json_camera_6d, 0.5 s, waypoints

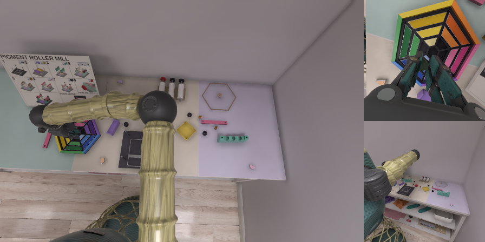R -541 64 924, -5 36 93, 2 -93 36, 18. Base. Camera 1000, 5 -35 -93
{"arm": {"position": [-0.541, 0.064, 0.924], "rotation": [-0.998, -0.043, -0.042, 0.025, -0.933, 0.360], "gripper": 0.018}, "base": [0.000, 0.000, 0.000]}

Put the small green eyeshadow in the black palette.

{"arm": {"position": [-0.564, 0.081, 0.949], "rotation": [-0.997, -0.061, -0.042, 0.042, -0.934, 0.355], "gripper": 0.008}, "base": [0.000, 0.000, 0.000]}
